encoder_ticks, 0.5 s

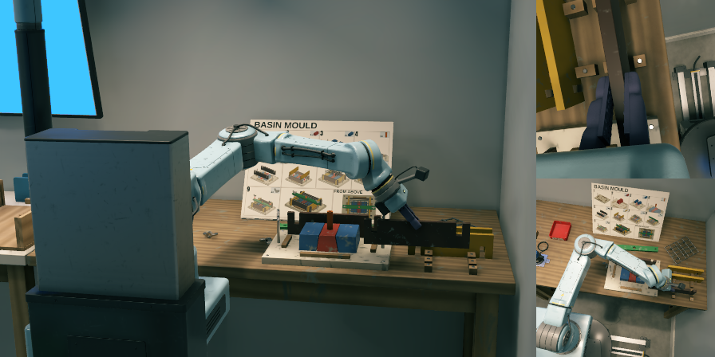R joints 4 81 -92 110 85 61 133, 362 -504 111, 0 -66 -76, -100 0 0, 11. Torso joints 484. Base. Camera -1351 -539 631, 95 21 -24, 21 -98 -2
2094,2974,1004,3296,3011,2741,3560,11,484,0,0,2048

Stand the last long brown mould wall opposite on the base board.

1893,2960,965,3484,2979,2731,3574,0,482,0,0,2048
